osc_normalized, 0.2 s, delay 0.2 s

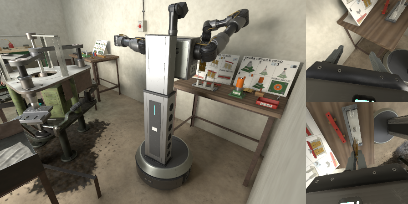R 408 -135 1041, 0 0 -100, -99 12 0, 8. L 474 309 1006, 47 -61 -63, -88 -31 -36, 80. Base. Camera -1023 -542 1330, 75 49 -44, 55 -83 0

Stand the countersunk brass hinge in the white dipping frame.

[-0.001, -0.005, -0.004, 0.000, 0.000, 0.000, 0.99, 0.000, 0.000, 0.000, 0.000, 0.000, 0.000, -0.45, 0.000, 0.000, 0.000]
